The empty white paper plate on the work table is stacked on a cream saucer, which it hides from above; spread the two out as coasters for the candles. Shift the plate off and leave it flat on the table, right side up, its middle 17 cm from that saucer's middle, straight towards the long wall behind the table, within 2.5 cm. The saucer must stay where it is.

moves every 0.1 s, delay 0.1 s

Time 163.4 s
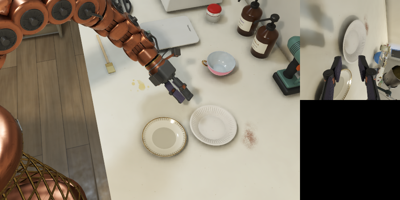C556 R527696390563564456552423463043e454610397

R498466502509500512500
R500481501505500508500
R500493500
hold
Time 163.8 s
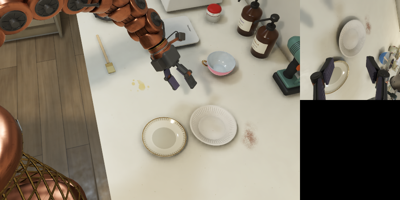C556 R526687390554575462561433457065e455600389

hold
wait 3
R501499499
hold
hold
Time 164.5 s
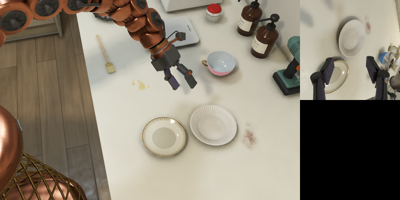C556 R527687390555574461561433457065e455600389

hold
hold
hold
hold
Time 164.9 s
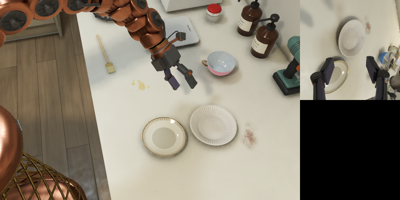C556 R527687390555574461561433457065e455600389

hold
hold
hold
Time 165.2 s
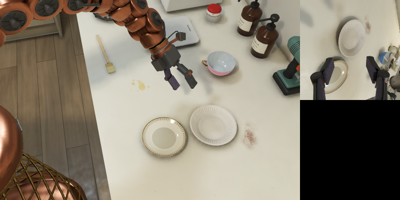C556 R527687390555574461561433457065e455600389

hold
hold
hold
hold
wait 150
done
